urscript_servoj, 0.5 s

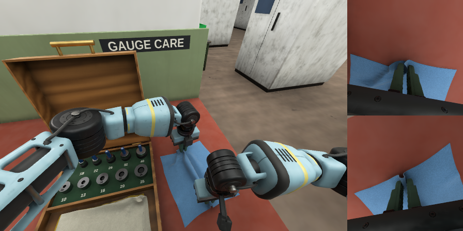R joints 88 36 -87 133 -112 95 86, 313 -119 22, 0 -1 -100, -15 99 -1, 10. L joints 104 0 -99 67 -93 80 -91, 517 -43 14, -1 2 -100, 36 -93 -3, 9. Torso joints 446. Base. Head 0 41. Camera 175 0 517, 75 0 -66, 0 -100 0
servoj([1.5296, 0.6365, -1.5140, 2.3164, -1.9519, 1.6609, 1.5081]) # right
rq_move(233) # right
servoj([1.8217, -0.0066, -1.7276, 1.1664, -1.6314, 1.4028, -1.5887]) # left
rq_move(234) # left
set_torso([0.446])
set_base([0.000, 0.000, 0.0000])
set_head([-0.0006, 0.7203])

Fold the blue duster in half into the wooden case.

servoj([1.5388, 0.6365, -1.5059, 2.3229, -1.9371, 1.6680, 1.5042]) # right
rq_move(242) # right
servoj([1.8305, -0.0026, -1.7245, 1.1757, -1.6240, 1.4152, -1.5848]) # left
rq_move(237) # left
set_head([0.0014, 0.7199])
